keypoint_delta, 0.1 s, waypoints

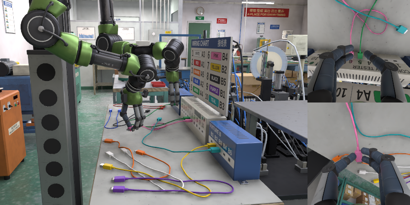R -80 305 956, 2 100 2, 78 0 -62, 11, tips 0 -14 144, 12 14 146, -12 13 146. L 91 251 1153, 7 100 -7, -7 7 99, 24, tips 0 21 145, 12 -20 146, -12 -20 147. Base. Camera 383, 0 22 98, 100 0 0

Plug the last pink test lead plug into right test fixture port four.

R527486459537498495529492528t500526486i500479490m500478490 L499500500499500505500499496t500500500i500500500m500500500 B500500499
